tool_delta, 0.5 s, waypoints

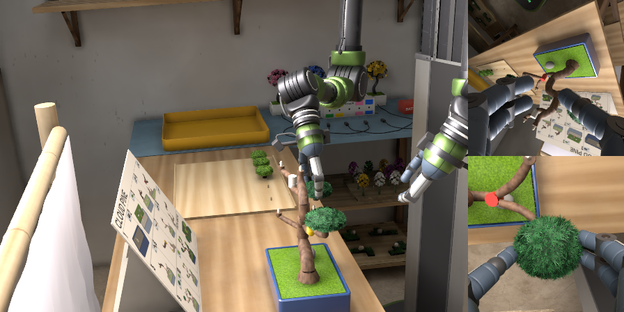R 156 537 1227, 9 100 0, -10 1 99, 59, tips 0 -37 145, 12 39 146, -12 40 147. L 291 430 953, -30 77 57, -51 38 -78, 26, tips 0 22 145, 12 -21 147, -12 -21 146. Base. Camera 734, -2 34 94, 100 6 0

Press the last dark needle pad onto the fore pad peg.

R508491518500500501485t500532490i500474494m500471494 L500500500500500500499t500500500i500500500m500500500 B500500500
